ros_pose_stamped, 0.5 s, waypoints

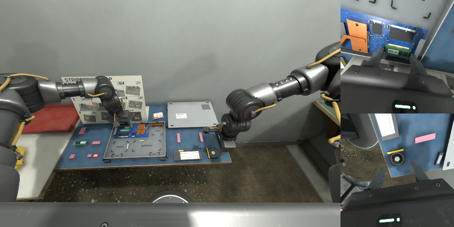R 374 -232 89, 1 0 -100, 100 5 1, 68. L 530 281 40, 0 0 -100, -4 100 0, 71. Base. Head 0 50. Camera 127 0 643, 64 0 -77, 0 -100 0
right_pose: {position: {x: 0.3743, y: -0.2316, z: 0.0886}, orientation: {x: 0.690, y: 0.724, z: 0.002, w: 0.002}}
right_gripper: {position: 0.0685}
left_pose: {position: {x: 0.5297, y: 0.2811, z: 0.0402}, orientation: {x: -0.022, y: 1.000, z: -0.001, w: 0.000}}
left_gripper: {position: 0.0710}
base: {forward: 0.0000, left: 0.0000, turn_left: 0.000}
head: {pan: 0.002, tilt: 0.877}

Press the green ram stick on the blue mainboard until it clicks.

right_pose: {position: {x: 0.3743, y: -0.2318, z: 0.0885}, orientation: {x: 0.690, y: 0.724, z: 0.002, w: 0.002}}
left_pose: {position: {x: 0.5290, y: 0.2813, z: 0.0399}, orientation: {x: -0.021, y: 1.000, z: 0.000, w: -0.001}}
left_gripper: {position: 0.0311}
head: {pan: 0.002, tilt: 0.876}
